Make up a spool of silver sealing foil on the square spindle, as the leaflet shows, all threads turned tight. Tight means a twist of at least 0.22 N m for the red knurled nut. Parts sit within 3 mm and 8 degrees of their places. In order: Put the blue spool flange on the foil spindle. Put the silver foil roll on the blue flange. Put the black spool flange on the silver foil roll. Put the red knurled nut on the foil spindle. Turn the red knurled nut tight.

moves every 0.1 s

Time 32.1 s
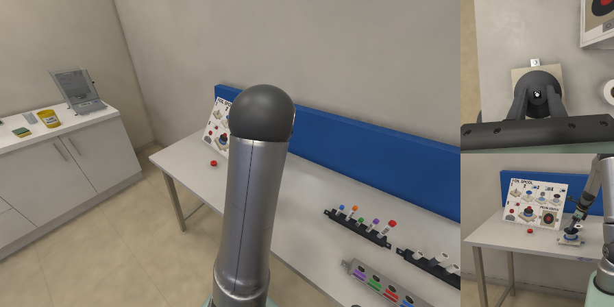C537 R520650388470592527567500574030e513534311

R500505500
R500504500
R500504500
R500504500
R500504500
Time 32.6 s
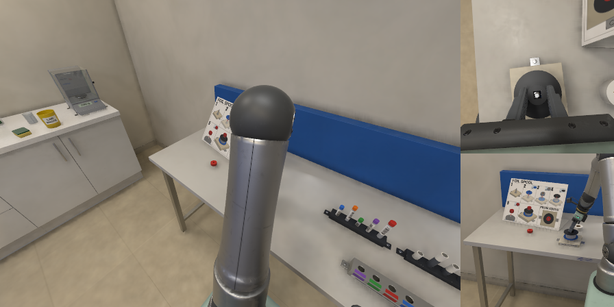C537 R520652388470592527567500574030e514535312

R500503500
hold
hold
R500500500
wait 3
R500500500500500500514
hold
hold
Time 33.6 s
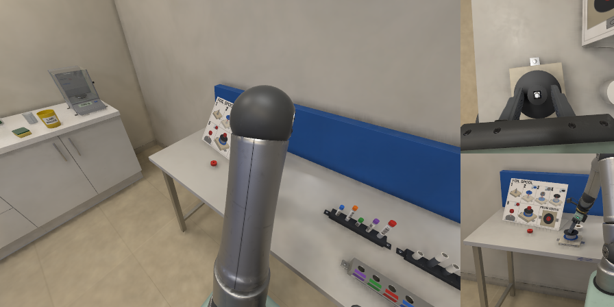C537 R520652388470591527567500574044e514535313

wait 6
R499500500
hold
hold
hold
R500494501500500500516
R499487502500500500540
R496480505500497499534
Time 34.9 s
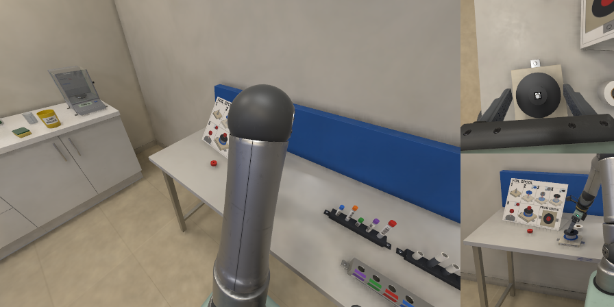C537 R519650388470591527567500574084e513534311

R492476510501492498512
R485483516502481496500
R480494522503470494500
R477501526503465493500
R477502526503464493504
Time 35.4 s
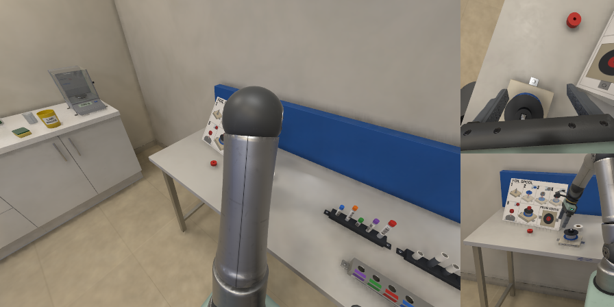C537 R509643400469594516523491597100e511536316

R478502526504464493500
R478503527504464493500
R478503526504464493500
R478502526504464493504
R478502526504464493500
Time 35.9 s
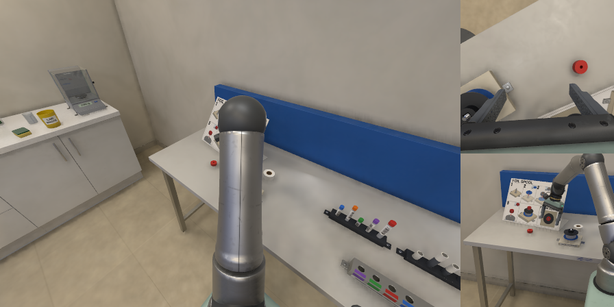C537 R497644415476597502453486587104e507545331

R479503527504464493500
R479503528504464493500
R479502528504464493504
R478502528504464493500e491524523
R480502527504465493500
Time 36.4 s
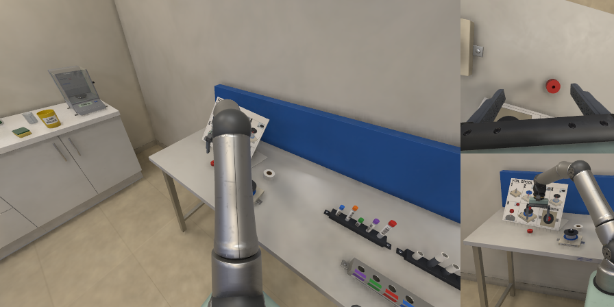C537 R485645430490599497406492533108e502558345

R482502525504468493500
R483502522504472494500
R488501517503479496500
R492501511501487497500
hold
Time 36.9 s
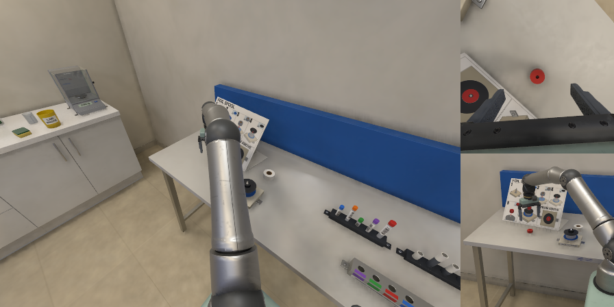C537 R478646439500600499400500493108e496569353

R499500501501499500500
hold
hold
R500506500500500500493
R500513500500500500472
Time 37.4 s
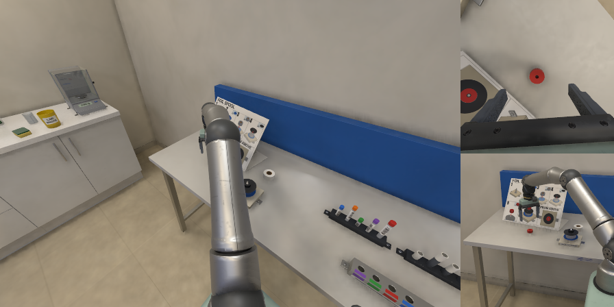C537 R478648440500600500400500492086e496569353

R500521500
R500526499500500500486
R500528499
R500527500
R500523500
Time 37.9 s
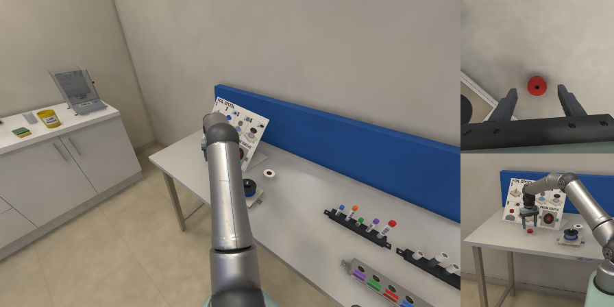C537 R478662439500600500400500492066e496573356

R500520499
R500516500
R500512500500500500497
R500506500
hold
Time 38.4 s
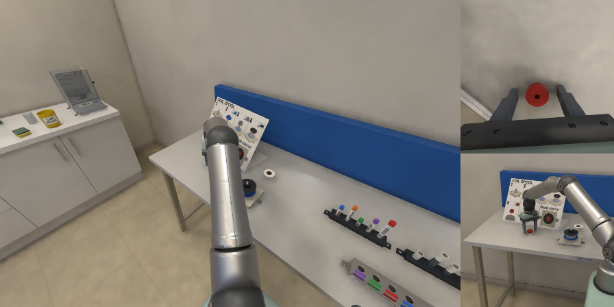C537 R478669439500600500400500492063e495576357

R500500500
hold
hold
hold
R500500500500500500460
R500500500500500500460
R500500500500500500460
R500500500500500500466
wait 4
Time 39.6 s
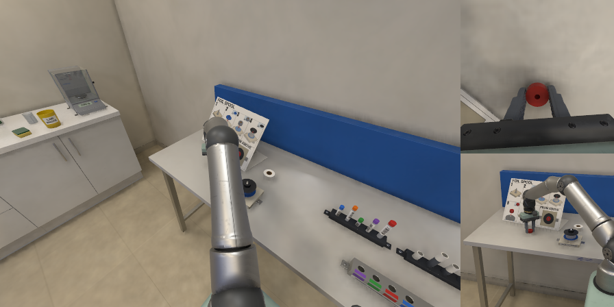C537 R479669439500600500400500492035e495576357

R501493498500498500500
R503485496500495500500
R506475492500492500500
R509466490500489500500
R512459486500484500500
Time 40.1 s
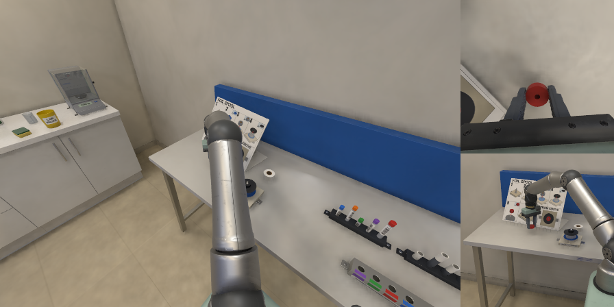C537 R480660437500600500402500483035e498568353

R515458483500478500500
R519466477499469500500
R522476472499461500500
R524488471500457500500e526476476
R524496471500456500500e526481478
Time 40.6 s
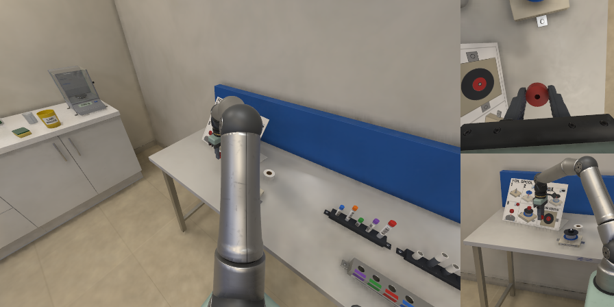C537 R492642423500600500433500425035e509552339

R524500471499456500500e523484479
R523500471499456500500e521485478
R524501471500456500500e521486477
R524501471500456500500
R524500471500455500500
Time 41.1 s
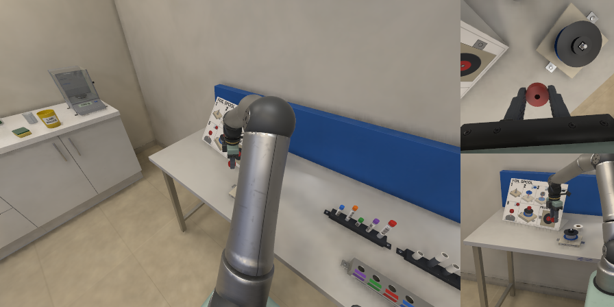C537 R505642406500600500513500401035e521544327

R523500471500455500500
R523500471500456500500
R522501473500458500500
R519502477500465500500
R515503482499474500500
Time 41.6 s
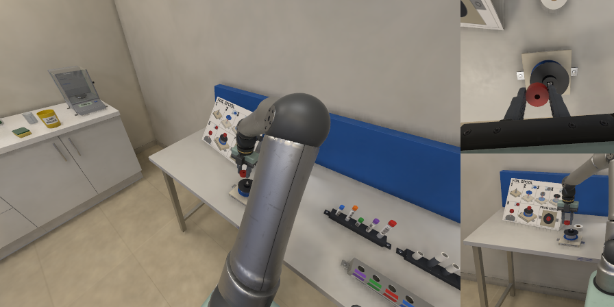C537 R517643391500600501580501440035e528538314

R510507487499485500500
R506509493
R502506497
R501502499
hold
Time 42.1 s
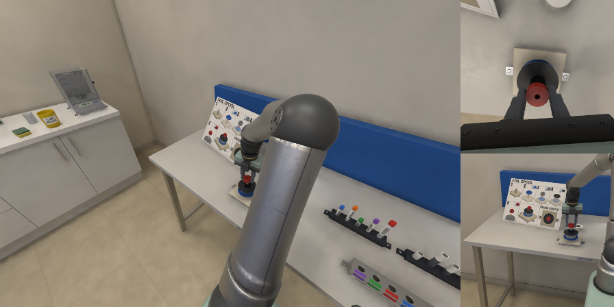C537 R521646387500600500587500452035e530538312

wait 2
R500501500
R501503501
R501503501
R501503500
R500503500
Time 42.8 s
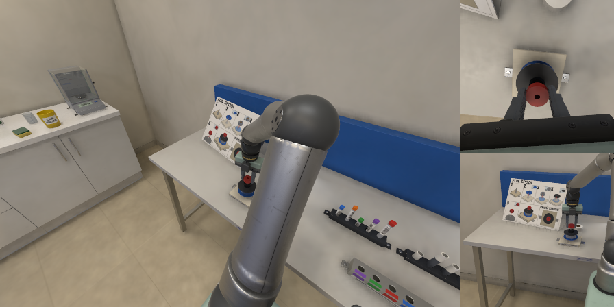C537 R521647387500600500587500451035e531538313

R500504500
R500504500
R500503500
hold
hold
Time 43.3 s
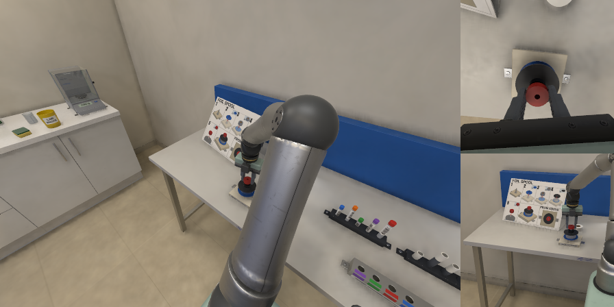C537 R521648388500600500587500451035e531539314

R500502500500523500500
R500502500500546500500
R500502500500553500500e489497501
R500502500500554500500
R500502500500555500500
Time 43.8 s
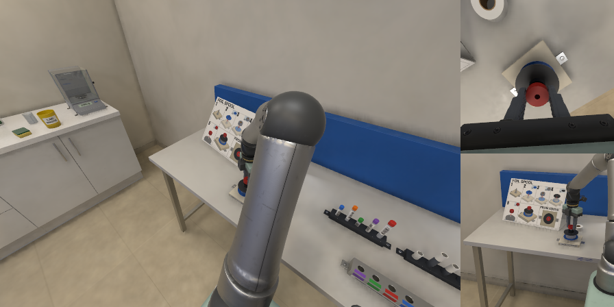C537 R521648387500600500520500402035e526537314

R500502500500555500500
R500502501500554500500
R500502501500555500500
R500502501500555500500
R500502502500555500500
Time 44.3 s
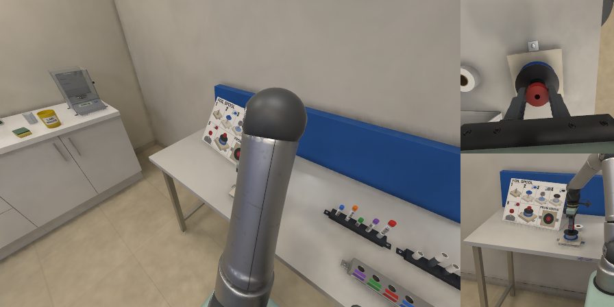C537 R521649387500600500425500434035e519536314

R500502502500555500500e493500503
R500502502500555500500
R500502502500554500500
R501502502500555500500
R501502502500555500500
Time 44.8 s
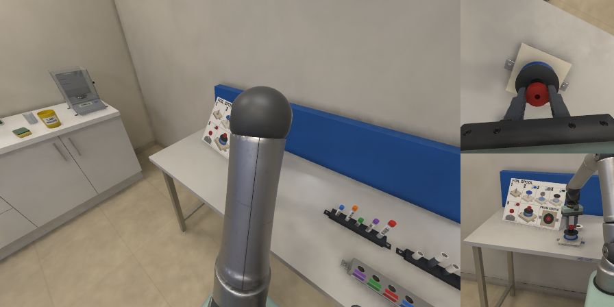C537 R521649387500600500405500532035e513536315

R501502502500552500500
R501502502500539500500
R502502502500526500500
R502502502500520500500
R502502502500518500500
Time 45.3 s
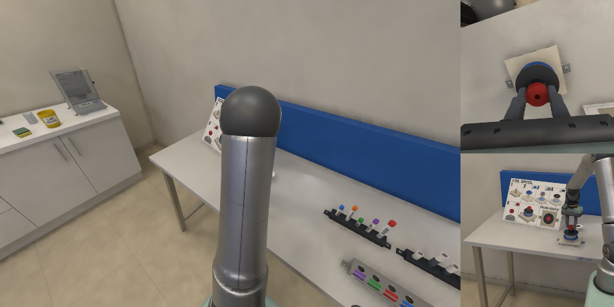C537 R521649387500600500440500580035e510536316

R502502502501518500500
R502502502501519500500
R502502502500519500500
R502502502500518500500e501501501
R502502501501518500500
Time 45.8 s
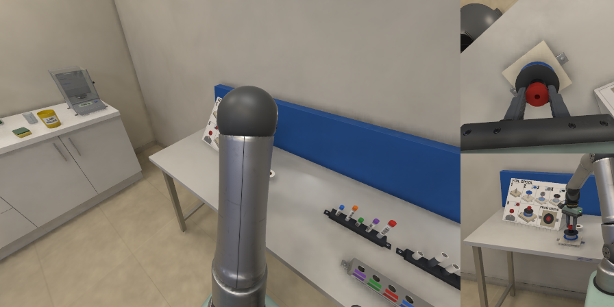C537 R521649387500600500471500596035e508536316

R502502501501519500500
R502502501500519500500
R502502501500518500500
R502502501501518500500
R502502501500519500500
